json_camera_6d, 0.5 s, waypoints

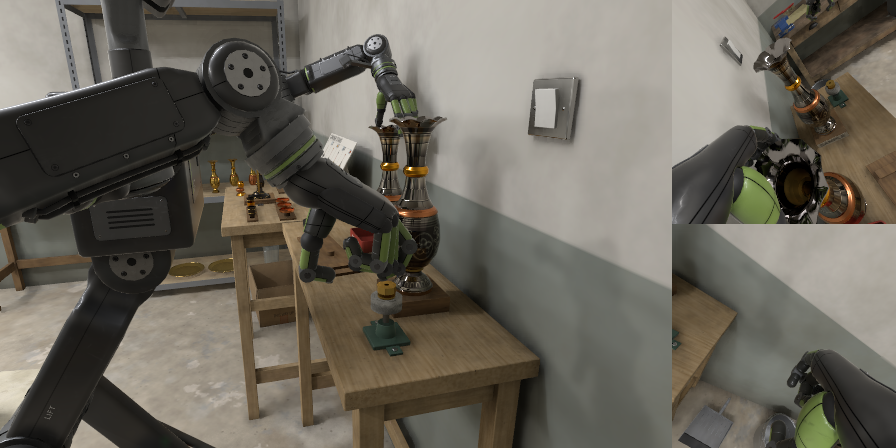R 21 63 435, 2 95 30, 100 -4 6, 26, tips 17 18 106, 16 76 108, 6 44 74, -10 40 66, -21 39 59. L 137 -233 1050, 1 96 29, -38 -27 89, 96, tips 15 17 119, 22 -107 122, 4 -98 125, -13 -96 121, -28 -96 106. Base. Camera 429, -2 -96 -30
{"right": {"position": [0.021, 0.063, 0.435], "rotation": [-0.068, -0.297, 0.952, 0.998, -0.039, 0.059], "gripper": 0.026, "thumb": [0.017, 0.018, 0.106], "index": [0.016, 0.076, 0.108], "middle": [0.006, 0.044, 0.074], "ring": [-0.010, 0.040, 0.066], "little": [-0.021, 0.039, 0.059]}, "left": {"position": [0.137, -0.233, 1.050], "rotation": [-0.925, 0.123, -0.360, -0.380, -0.267, 0.885], "gripper": 0.096, "thumb": [0.015, 0.017, 0.119], "index": [0.022, -0.107, 0.122], "middle": [0.004, -0.098, 0.125], "ring": [-0.013, -0.096, 0.121], "little": [-0.028, -0.096, 0.106]}, "base": [0.000, 0.000, 0.000]}

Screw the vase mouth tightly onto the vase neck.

{"right": {"position": [0.020, 0.063, 0.435], "rotation": [-0.068, -0.297, 0.953, 0.997, -0.041, 0.058], "gripper": 0.026, "thumb": [0.016, 0.018, 0.106], "index": [0.016, 0.076, 0.108], "middle": [0.006, 0.044, 0.074], "ring": [-0.010, 0.041, 0.066], "little": [-0.021, 0.039, 0.059]}, "left": {"position": [0.134, -0.235, 1.050], "rotation": [-0.188, 0.294, -0.937, -0.982, -0.045, 0.183], "gripper": 0.096, "thumb": [0.015, 0.021, 0.118], "index": [0.021, -0.119, 0.116], "middle": [0.004, -0.116, 0.120], "ring": [-0.013, -0.116, 0.116], "little": [-0.028, -0.110, 0.098]}, "base": [0.000, 0.000, 0.000]}
